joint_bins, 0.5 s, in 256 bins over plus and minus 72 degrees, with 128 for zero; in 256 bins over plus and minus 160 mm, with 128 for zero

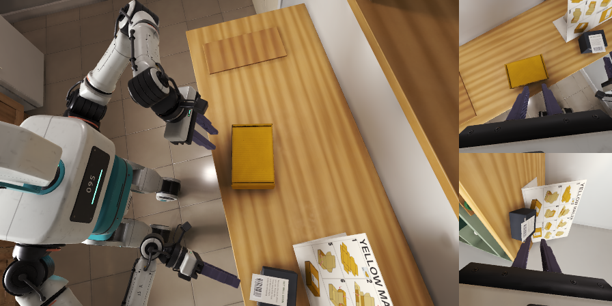R joints 64 41 -77 128 1 -101 -5, 561 -205 1007, 90 -26 -34, 33 -10 94, 26. L joints 130 39 -91 100 107 -99 62, 461 165 1183, 34 0 -94, -1 -100 0, 34. Torso joints 339. Base. Camera 598 -88 1852, -11 31 -94, 99 13 -8

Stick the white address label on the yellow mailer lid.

115 127 113 111 93 143 143 53 128 128 128 128 128 128 128 68 128 128 128 128
